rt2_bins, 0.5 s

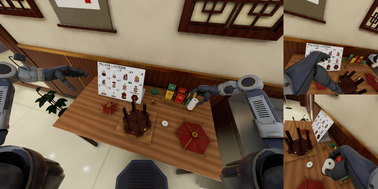R 458 -310 262, -19 32 -93, 85 52 0, 28, tips 15 24 124, 24 66 125, 6 67 125, -10 43 56, -22 42 51. L 489 323 390, -11 -78 -62, -99 14 0, 96, tips 15 12 123, 21 -106 124, 4 -106 125, -13 -107 122, -28 -104 102. Base. Camera 110 1 739, 64 0 -77, 1 -100 0

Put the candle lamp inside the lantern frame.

0 123 207 171 126 128 158 221 128 128 128 128 128 128 128 128 128 128 128 128 128 128 128 128 128 128 128 128 128 0 128 128 128 128 128 128 128 128 128 128 128 128 128 128 128 128 128 128
